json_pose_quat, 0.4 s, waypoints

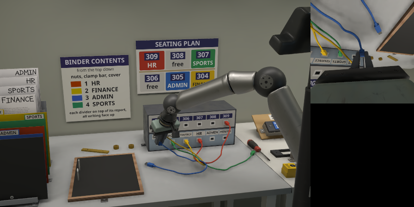R 538 422 91, 49 16 -86, -32 95 0, 14. Camera -736 636 625, 95 -15 -27, -16 -99 -1
{"arm": {"position": [0.538, 0.422, 0.091], "rotation": [0.262, -0.154, 0.952, 0.043], "gripper": 0.014}}

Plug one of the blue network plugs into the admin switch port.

{"arm": {"position": [0.546, 0.358, 0.135], "rotation": [0.279, -0.106, 0.954, 0.029], "gripper": 0.000}}
